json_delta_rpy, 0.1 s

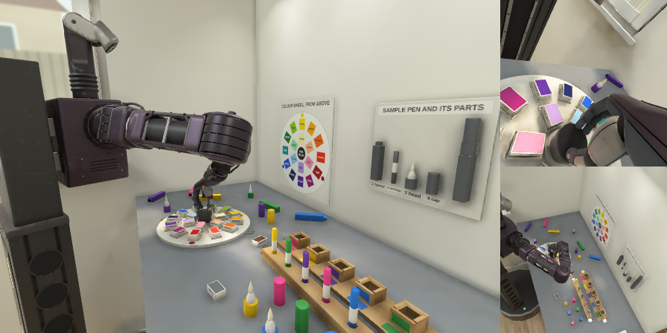R 289 -190 65, 0 0 -100, -11 99 -1, 26, tips 13 20 104, 20 59 105, 6 58 105, -8 34 55, -18 33 50. Base. Camera -195 -814 349, 74 65 -19, 66 -75 -1

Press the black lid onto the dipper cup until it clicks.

{"arm": {"position": {"x": -0.5, "y": -0.1, "z": -1.2}, "grip": 0.33}}
